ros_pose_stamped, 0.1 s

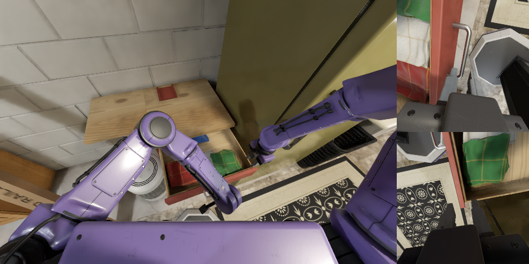R 376 -234 956, 2 1 -100, 95 31 3, 32. L 247 -69 825, 22 6 -97, -93 -30 -22, 22. Base. Head 0 54. Camera 122 31 1533, 58 -2 -81, 0 -100 2
right_pose: {position: {x: 0.3756, y: -0.2336, z: 0.9558}, orientation: {x: 0.586, y: 0.810, z: 0.012, w: 0.006}}
right_gripper: {position: 0.0317}
left_pose: {position: {x: 0.2469, y: -0.0686, z: 0.8254}, orientation: {x: -0.804, y: 0.584, z: -0.072, w: 0.088}}
left_gripper: {position: 0.0216}
base: {forward: 0.0000, left: 0.0000, turn_left: 0.000}
head: {pan: -0.001, tilt: 0.949}

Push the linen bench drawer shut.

right_pose: {position: {x: 0.3760, y: -0.2333, z: 0.9559}, orientation: {x: 0.586, y: 0.810, z: 0.012, w: 0.006}}
left_pose: {position: {x: 0.2557, y: -0.0731, z: 0.8023}, orientation: {x: -0.804, y: 0.584, z: -0.069, w: 0.090}}
base: {forward: 0.0002, left: 0.0001, turn_left: 0.000}
head: {pan: -0.001, tilt: 0.946}
